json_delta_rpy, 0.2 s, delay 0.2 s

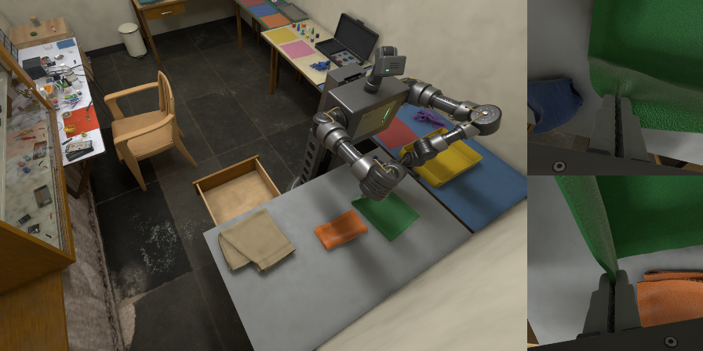R 345 -121 881, -20 -2 -98, 98 9 -20, 3. L 321 70 894, -24 -2 -97, 9 -100 0, 3. Base. Camera 659 -918 2038, -49 28 -83, 49 87 1

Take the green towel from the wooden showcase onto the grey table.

{"right": {"position": {"x": 15.1, "y": 1.6, "z": -11.9}, "rotation": {"roll": -0.6, "pitch": 4.1, "yaw": 0.0}, "grip": 0.00}, "left": {"position": {"x": 14.7, "y": 1.0, "z": -11.8}, "rotation": {"roll": -0.2, "pitch": 4.0, "yaw": -0.1}, "grip": 0.00}}
